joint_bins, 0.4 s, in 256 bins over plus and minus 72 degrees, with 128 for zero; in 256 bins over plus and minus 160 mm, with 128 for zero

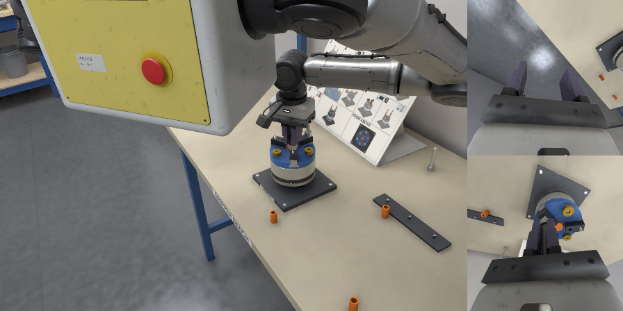R joints 51 33 -93 125 50 -90 -82, 304 -88 188, 0 0 -100, 10 99 0, 9. L joints 44 60 -74 128 58 -84 65, 348 262 229, 0 0 -100, -1 -100 0, 60. Torso joints 596. Base. Camera -427 -365 698, 70 43 -58, 45 -88 -11

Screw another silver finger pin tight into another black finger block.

127 128 127 126 126 130 127 0 128 128 128 128 128 128 128 162 128 128 128 128
